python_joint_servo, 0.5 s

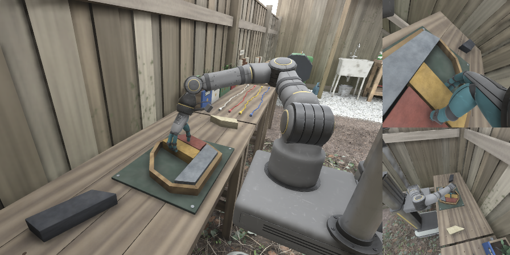R joints 75 69 86 113 -56 60 -42, 431 -10 894, -6 -21 -97, 29 93 -22, 58, tips 13 5 105, 18 76 105, 4 76 105. Torso joints 539. Base. Camera 116 556 1260, 40 -81 -42, -89 -45 3
arm.servo_j([1.307, 1.211, 1.507, 1.979, -0.979, 1.044, -0.742])
arm.gripper.move(0.058)
arm.move_thumb(0.013, 0.005, 0.105)
arm.move_index(0.018, 0.076, 0.105)
arm.move_middle(0.004, 0.076, 0.105)
torso.move(0.539)
base.move(0.000, 0.000, 0.000)

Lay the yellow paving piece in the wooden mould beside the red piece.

arm.servo_j([1.318, 1.206, 1.520, 1.980, -0.968, 1.056, -0.746])
arm.gripper.move(0.052)
arm.move_index(0.017, 0.069, 0.105)
arm.move_middle(0.004, 0.071, 0.105)
